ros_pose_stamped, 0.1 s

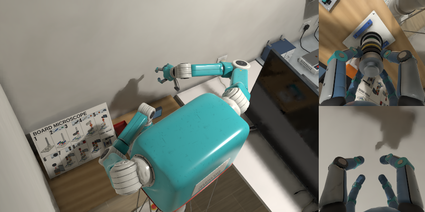R 488 -285 1171, 71 0 -70, 56 60 57, 44, tips 0 -29 123, 29 0 123, 0 29 123, -29 0 123. L 326 -56 972, -2 -1 -100, -100 8 2, 47, tips 0 31 123, 31 0 123, 0 -30 123, -29 0 123. Base. Camera -352 557 2414, 43 -44 -79, -64 -77 8
right_pose: {position: {x: 0.4882, y: -0.2850, z: 1.1714}, orientation: {x: 0.410, y: 0.826, z: 0.171, w: 0.346}}
right_gripper: {position: 0.0438}
right_thumb: {thumb_x: 0.0000, thumb_y: -0.0287, thumb_z: 0.1233}
right_index: {index_x: 0.0293, index_y: 0.0000, index_z: 0.1233}
right_middle: {middle_x: 0.0000, middle_y: 0.0286, middle_z: 0.1233}
right_ring: {ring_x: -0.0289, ring_y: 0.0000, ring_z: 0.1230}
left_pose: {position: {x: 0.3258, y: -0.0561, z: 0.9716}, orientation: {x: 0.679, y: -0.734, z: -0.004, w: 0.013}}
left_gripper: {position: 0.0474}
left_thumb: {thumb_x: 0.0000, thumb_y: 0.0308, thumb_z: 0.1230}
left_index: {index_x: 0.0314, index_y: 0.0000, index_z: 0.1226}
left_middle: {middle_x: 0.0000, middle_y: -0.0299, middle_z: 0.1225}
left_ring: {ring_x: -0.0295, ring_y: 0.0000, ring_z: 0.1225}
base: {forward: 0.0000, left: 0.0000, turn_left: 0.000}

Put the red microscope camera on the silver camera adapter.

right_pose: {position: {x: 0.4881, y: -0.2850, z: 1.1714}, orientation: {x: 0.410, y: 0.826, z: 0.171, w: 0.346}}
right_gripper: {position: 0.0436}
right_thumb: {thumb_x: 0.0000, thumb_y: -0.0291, thumb_z: 0.1236}
right_index: {index_x: 0.0292, index_y: 0.0000, index_z: 0.1234}
right_middle: {middle_x: 0.0000, middle_y: 0.0292, middle_z: 0.1234}
right_ring: {ring_x: -0.0290, ring_y: 0.0000, ring_z: 0.1231}
left_pose: {position: {x: 0.3255, y: -0.0565, z: 0.9718}, orientation: {x: 0.679, y: -0.734, z: -0.004, w: 0.013}}
left_gripper: {position: 0.0552}
left_thumb: {thumb_x: 0.0000, thumb_y: 0.0348, thumb_z: 0.1230}
left_index: {index_x: 0.0344, index_y: 0.0000, index_z: 0.1226}
left_middle: {middle_x: 0.0000, middle_y: -0.0340, middle_z: 0.1224}
left_ring: {ring_x: -0.0345, ring_y: 0.0000, ring_z: 0.1225}
base: {forward: -0.0002, left: 0.0000, turn_left: 0.000}
